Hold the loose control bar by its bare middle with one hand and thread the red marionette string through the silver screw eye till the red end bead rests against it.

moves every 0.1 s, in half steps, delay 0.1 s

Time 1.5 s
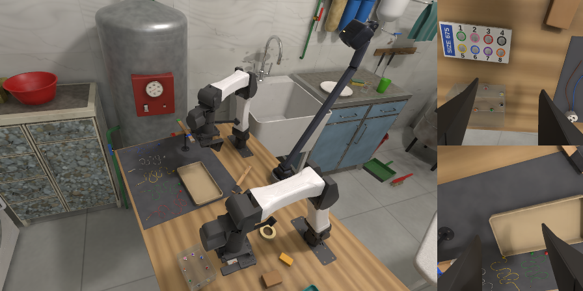C540 R508676457502600501542500409075 L531686338502600501542501409075

hold
R506502501498498501500 L495500506498500501500
R513506500495494504493 L488502517498502504493
R530512503492488509500 L474504539497502510500
R548518501488478514494 L460508567495504514495
R563520501484472519500 L448508588494506519500
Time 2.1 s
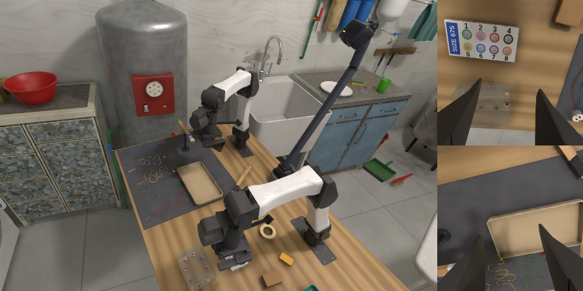C540 R512678457499600498546498411062 L528687342499600501540501409063

R569524499481470522493 L442506596492506523495
R572526499481470522500 L438506598491506524500
R574530500481470522494 L433506602491506524494
R574530500482470523500 L432506600491506522500
R573530501482470523494 L434506599491506522495
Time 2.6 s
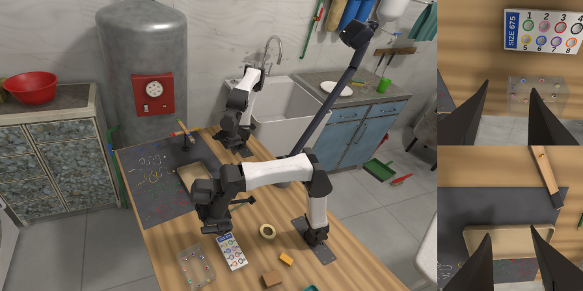C540 R528684456486597481567495426049 L513690364481598495535502406052

R570528500481472522500 L434510596493506520500
R573530501481472522496 L431514601491506522494
R569532499483474520500 L432514603491506522500
R558536497484476519500 L433510604491506522495
R540542493488484514500 L433508604492506523500
